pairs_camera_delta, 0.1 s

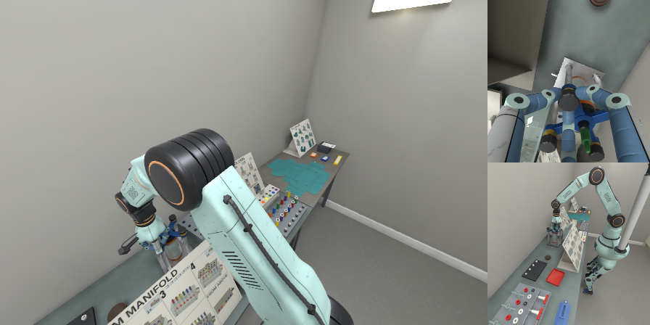R -322 317 615, 0 85 53, -60 -42 68, 23, tips 0 -19 146, 18 8 146, -17 9 146. Base. Camera 804, 0 -85 -53

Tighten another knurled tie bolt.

position x=-1 y=-1 z=+0 rotation rx=+0.0 ry=+22.5 rz=+14.1 grip=-14 thumb thumb_x=+0 thumb_y=+17 thumb_z=-8 index index_x=-22 index_y=-8 index_z=-12 middle middle_x=+20 middle_y=-13 middle_z=-12 | base forward=+0 left=+0 turn_left=+0.0
